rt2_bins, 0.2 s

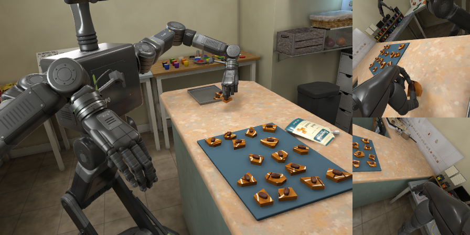R 400 -266 1133, 0 0 -100, 100 0 0, 96, tips 15 -12 123, 21 106 124, 4 106 125, -13 107 122, -28 104 102. L 232 542 970, 1 0 -100, -28 96 0, 11, tips 18 -28 107, 18 -63 108, 7 -45 63, -10 -42 56, -22 -42 51. Base. Camera 773 -568 1458, -56 72 -42, 81 57 -10

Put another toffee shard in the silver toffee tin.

0 128 128 128 128 128 128 0 128 128 128 128 128 128 128 128 128 128 128 128 128 128 128 92 146 128 129 128 92 255 128 128 128 128 128 128 128 128 128 128 128 128 128 128 128 128 128 128
